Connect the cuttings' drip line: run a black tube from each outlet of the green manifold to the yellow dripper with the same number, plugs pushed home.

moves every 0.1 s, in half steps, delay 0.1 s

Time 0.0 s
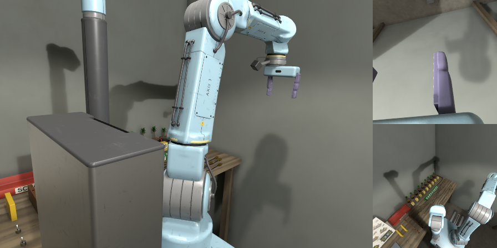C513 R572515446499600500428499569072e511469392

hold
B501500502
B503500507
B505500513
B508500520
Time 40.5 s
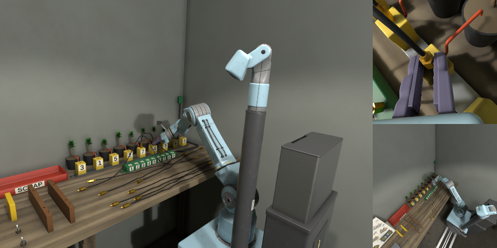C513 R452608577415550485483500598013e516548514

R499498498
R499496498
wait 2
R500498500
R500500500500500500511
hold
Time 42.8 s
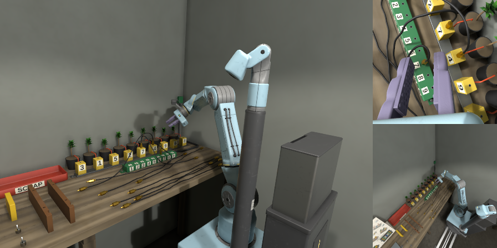C513 R477571549423559478443449565024e541521482

R504504396558444504500
R479508398557440505500
R460510402554440505500
R442512404552438506500
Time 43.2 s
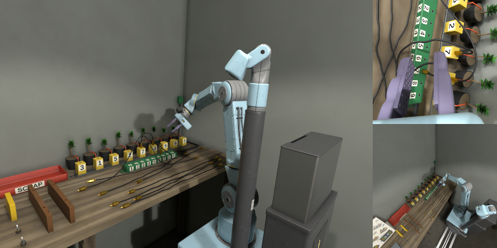C513 R476572526430567474430430509024e547516468

R432510406551438507500
R425510408551438507500
R424510406549436508500
R425516411546434510500
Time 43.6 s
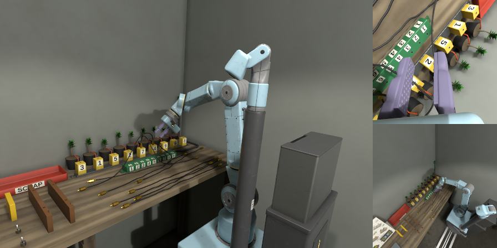C513 R461574505439574470444434449024e546516462

R425520418542434512500
R424530423541434511500
R423542429539432512500
R425556440538432513500
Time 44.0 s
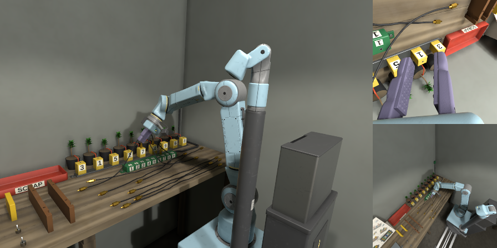C513 R445580487449579466486454412024e537517465

R425568447536430514500
R426574456533432514500
R431574462531436513500
R445560469524450510500
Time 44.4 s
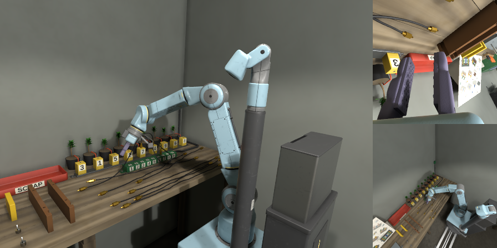C513 R429594475459583463539480410024e521524472

R462544480517464508500
R480524492509480506500
hold
hold
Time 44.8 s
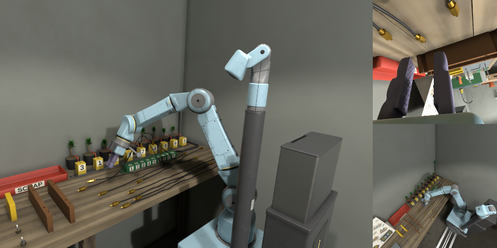C513 R422602471463585463560492421024e514527475

hold
R481510493503494501500
R462522487506486501500
R443534480507480503500
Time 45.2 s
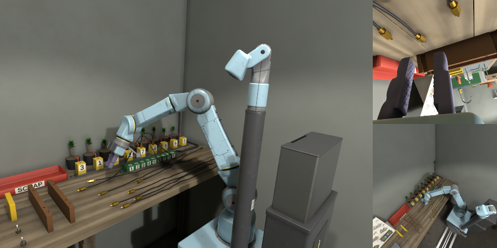C513 R419604470464585463563493423024e510529476

R435538476508476504500
R434542477508476504500
R443542483505480504500e440546500
R457540490504490502500e454536500
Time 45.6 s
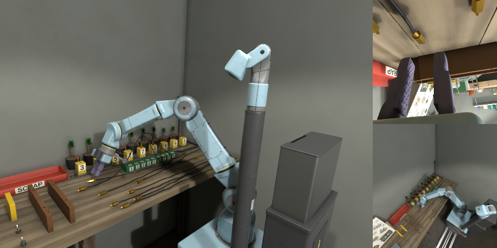C513 R406612465468586461576499435024e496539477

R473534496e471526503
R489518502e486512505
R496506501e496504501
hold
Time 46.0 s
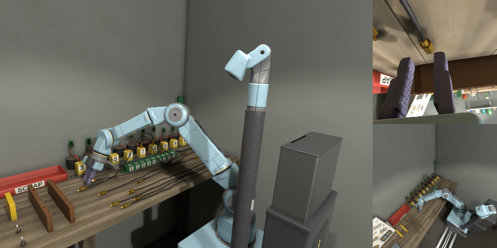C513 R401618464468587462577500436024e492543478

hold
R492514491498496501500
R483528482
R483532485500496500500
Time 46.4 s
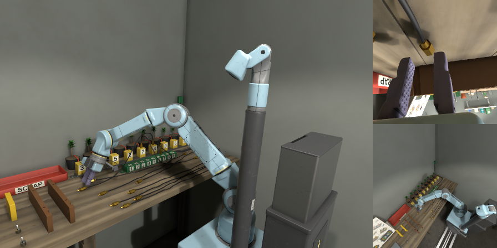C513 R399621463469586460578500438024e490545478

R490524492
R496514498
hold
R500502500500500500476
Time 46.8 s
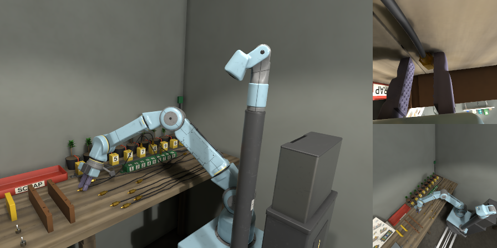C513 R397624461469586460579500439024e488547478

hold
hold
hold
hold
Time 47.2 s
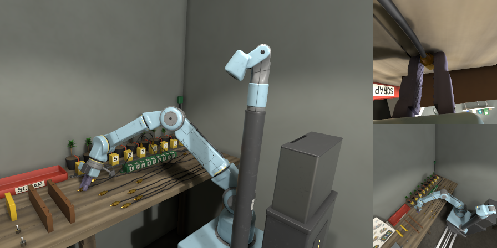C513 R397624461469586460579500439013e488547478

hold
hold
hold
R504470502503500501500
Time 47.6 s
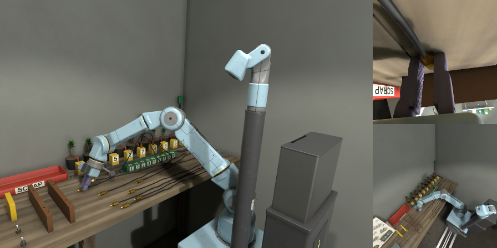C513 R397624461469586460579500439013e488547478

R509438503507500500500
R526408506514498500500
R540398509521496498500
R548388511525494498500
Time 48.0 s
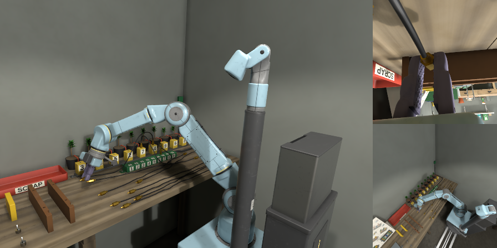C513 R403607463470590469580506440013e496538472

R549390515527494496500
R558398526530492494500
R570412539536490493500
R580438557542490491500
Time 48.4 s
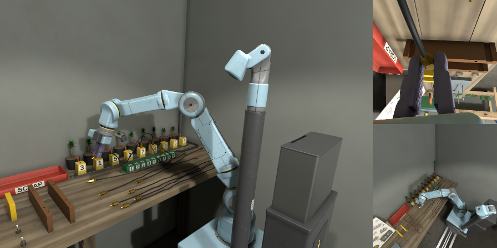C513 R415585469473596488584517448013e509527465

R590462572547488487500
R593482580546488486500
R592494585548488485500
R584500588548488485500
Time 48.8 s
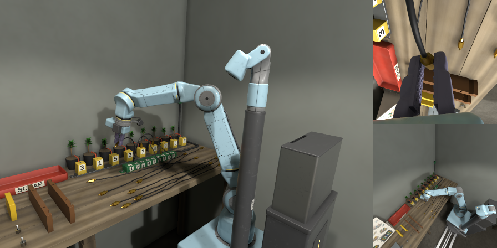C513 R435580486481596521589526463013e524520461

R570500593546488483500
R554498604545490481500
R532498608544490480500
R514502614545490477500
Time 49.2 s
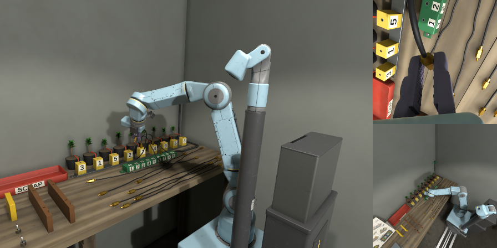C513 R446579508490586550595524479013e528519460

R503508614546490476500
R495530600544492475500
R492554578543494474500
R488578557541494472500
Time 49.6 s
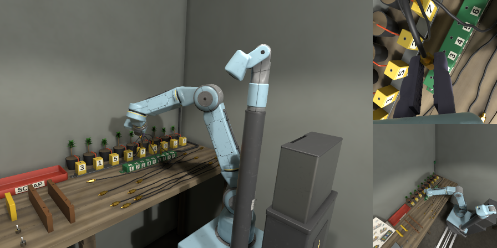C513 R446585529500566575599511490013e517523464

R488590539536496475500
R490584528523498484500
R493566519510498493500e452528504
R497534509
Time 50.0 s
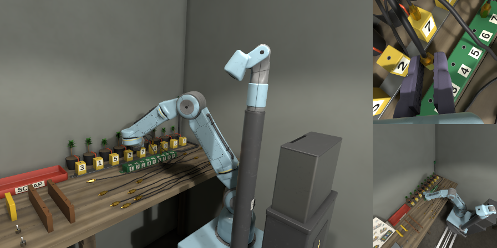C513 R444602536506551586600501493013e503531465

hold
R500502500
hold
hold
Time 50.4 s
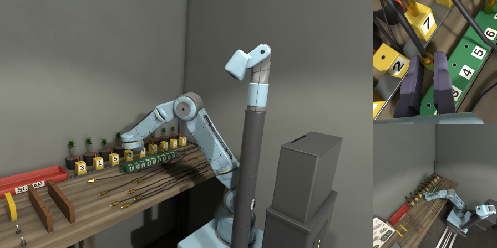C513 R443603537505551586600501493013e502532465

R518506502
R539514505502500499500
R538524506
R518536505
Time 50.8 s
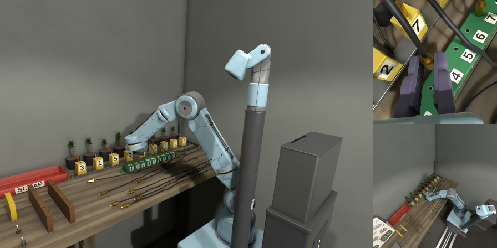C513 R449606537505550586600501494013e504530465

R507536503
R502526499
R499518498
R500516500
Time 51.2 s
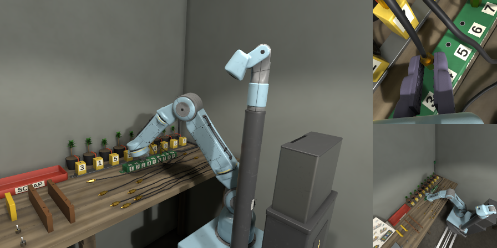C513 R450612538505550587600501493013e501532466

R500518500
R501524502497500499500
R501530502494500499500
R501532502
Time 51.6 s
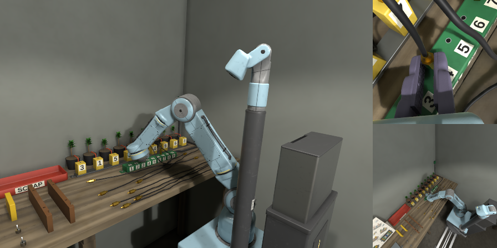C513 R450614538505550587600502493011e500533467

R501534502
R501536502492500496500
hold
R501530502
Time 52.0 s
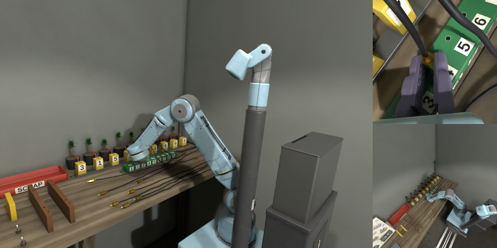C513 R450616538505549587600502493011e499534467

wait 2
R501514502495500496500
R501502502498500497500
R501498502
hold
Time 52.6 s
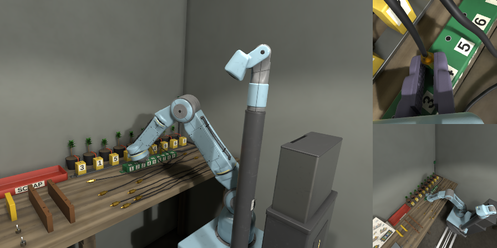C513 R450616538505550586600501494011e500534467

hold
hold
R500500500502500499512
hold
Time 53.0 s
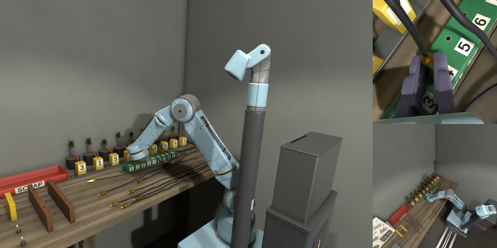C513 R450615538505550586600501494014e500534467

R500502500
hold
R501498497
R503482479
R504460459
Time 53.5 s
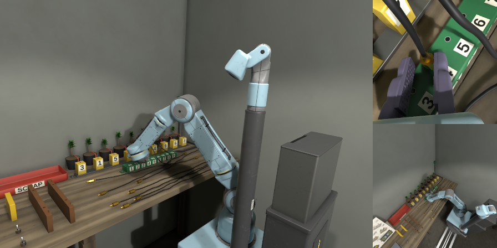C513 R450615537506550587600500494024e501533465

R502432453498500501500
R501410456495502503500
R510396462487502509500
R516394467478502515500
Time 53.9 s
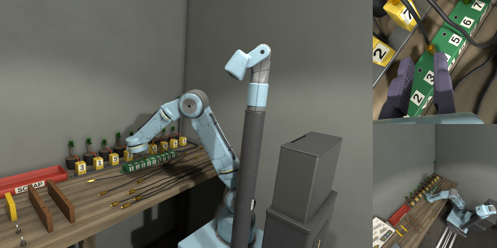C513 R451599527505552585600502493024e514524460

R520398469474504518500
R519412463467504520500
R513440455463506520500
R508474451459508521500
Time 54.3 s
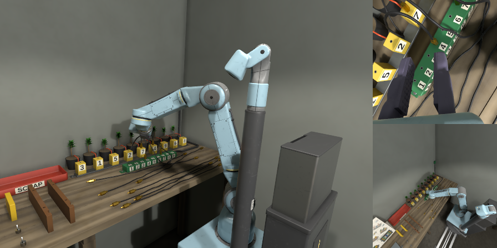C513 R455577519498570571598514489024e531518458

R503508447459508521500
R502524446459508521500
R499532445457510519500
R500532450457510519500
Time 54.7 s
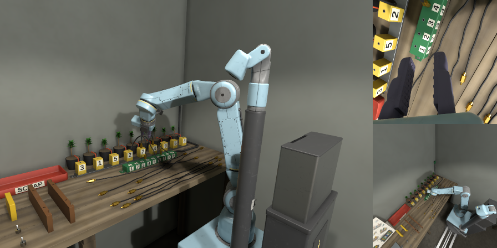C513 R456579507490588546595523477024e537516457

R501534451456510518500
R500540457457510515500
R498546465456510513500
R501548470455510511500
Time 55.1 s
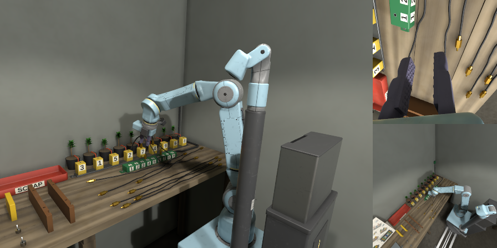C513 R456587497481597517590524462024e538516458

R501552477453512510500
R501552480454512507500
R500552483454512507500
R500554483454510507500
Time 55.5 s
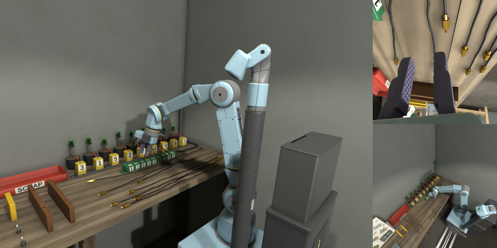C513 R456598492476596485584513448024e534518464

R502562482458510506500
R502568482466508506500
R504566485481504503500
R502554489
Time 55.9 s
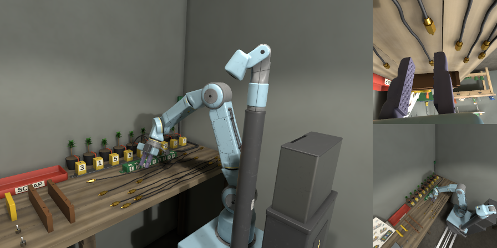C513 R457612488470587461580501441024e527521472

R500530493
hold
hold
R490512492
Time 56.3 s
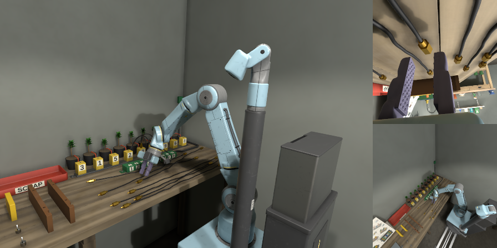C513 R457618487470587460580500441024e525522473

R480524485500498500500
R480526485
R486522490500498500500
R491520494
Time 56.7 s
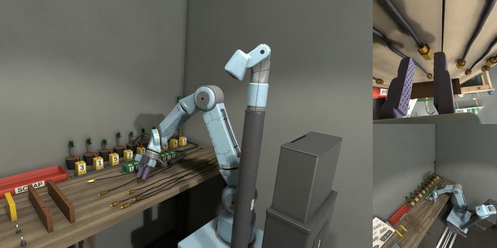C513 R454622484471587460581500441024e521524475

R493518497
R496510498
hold
R497504499500500500476
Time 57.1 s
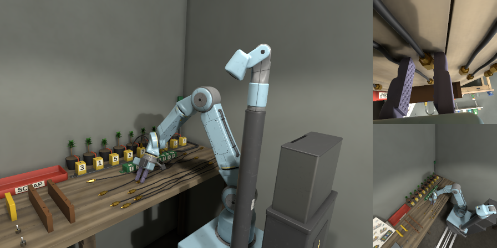C513 R453625484471587459581500442024e520525476

hold
hold
hold
hold
